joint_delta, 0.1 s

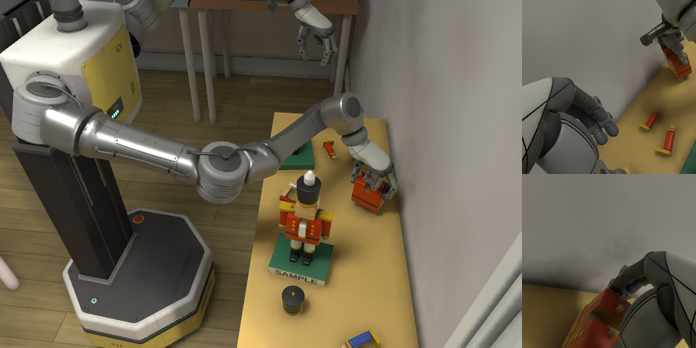R joints 74 16 -69 66 37 -86 89, 799 -4 87, 0 0 -100, 91 -42 0, 73, tips 11 5 134, 26 93 135, 7 93 135, -11 44 64. L joints 102 87 -97 107 -86 48 -153, 598 289 273, 1 -2 -100, -96 29 -1, 37, tips 14 -24 134, 25 -77 135, 7 -77 135, -11 -43 71. Torso joints 638. Base. Camera 689 -835 899, -16 70 -70, 98 21 -1

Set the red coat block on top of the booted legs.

R500500500502500498501485t501528498i499487499m500486498r500501497 L500500500500500500500501t500501500m500500500r500500500 B500500500
